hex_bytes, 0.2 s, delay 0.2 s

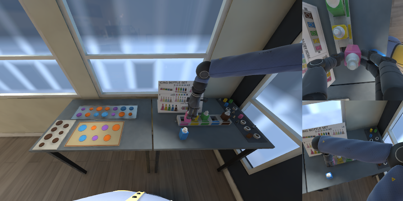R 291 588 509, 1 100 -1, -15 -1 -99, 40, tips 0 -32 176, 15 31 178, -15 30 178. Base. Camera 1527, 0 66 75, 100 0 0

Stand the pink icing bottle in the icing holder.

7D779A81A80080578BD48800800800800800800800800800800800800
